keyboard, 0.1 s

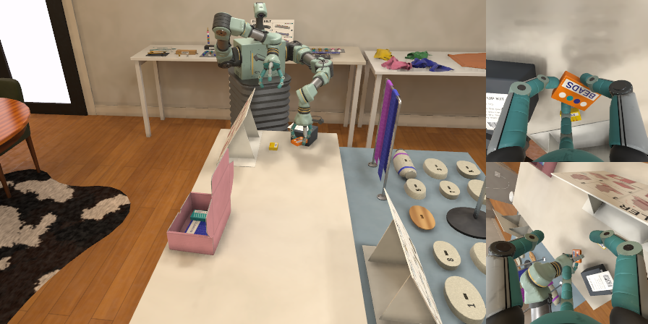R 123 593 1867, -11 72 -69, 11 70 71, 80, tips 0 -48 147, 41 24 146, -41 24 147. L 286 868 1793, 0 100 0, 7 0 -100, 44, tips 0 32 147, 19 -12 144, -30 -20 147. Base. Camera 942, -1 48 87, 100 2 0

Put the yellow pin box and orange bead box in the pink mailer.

R> f1 q1 L> d1 r3 w2 x15
